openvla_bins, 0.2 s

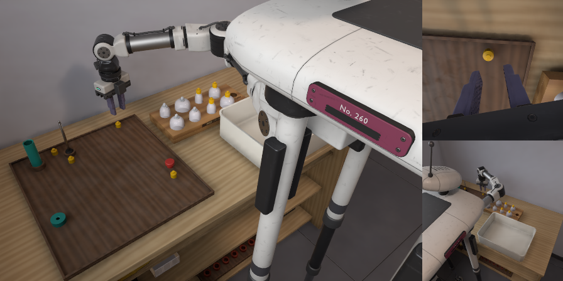R -321 -110 1185, 0 76 64, 58 -52 63, 31. Base. Camera 1528, 1 -77 -64

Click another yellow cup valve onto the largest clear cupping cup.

121 143 139 127 145 142 71 128 128 128
